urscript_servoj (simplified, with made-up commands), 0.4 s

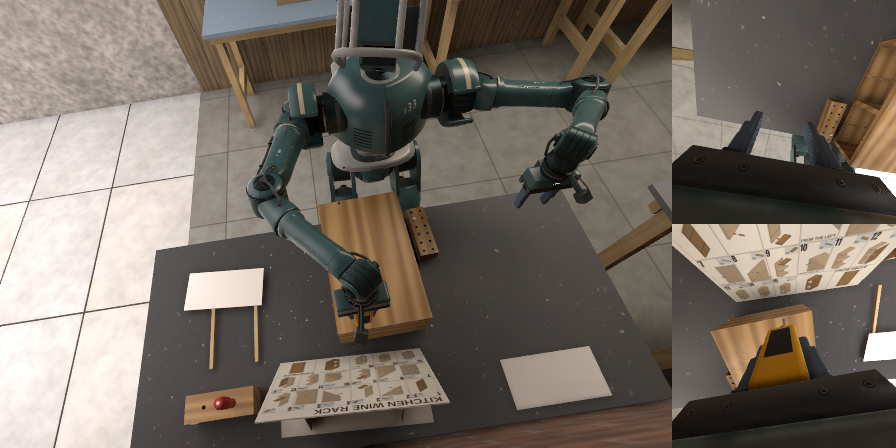R joints 102 20 -93 59 -82 97 36, 588 -145 296, 2 -1 -100, 5 -100 1, 42. L joints 100 73 -79 115 -78 106 45, 377 333 314, 1 -2 -100, 1 -100 2, 58. Torso joints 428. Base. Camera 795 -168 1105, -49 -1 -87, 13 99 -8
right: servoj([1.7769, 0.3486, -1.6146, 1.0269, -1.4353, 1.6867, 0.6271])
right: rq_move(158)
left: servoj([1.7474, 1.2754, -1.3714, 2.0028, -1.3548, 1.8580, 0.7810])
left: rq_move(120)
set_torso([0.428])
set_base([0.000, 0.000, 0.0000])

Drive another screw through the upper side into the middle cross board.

right: servoj([1.8111, 0.3379, -1.5991, 1.0062, -1.4171, 1.7274, 0.6233])
right: rq_move(180)
left: servoj([1.7471, 1.2765, -1.3713, 2.0036, -1.3549, 1.8572, 0.7806])
set_base([0.000, 0.000, 0.0001])
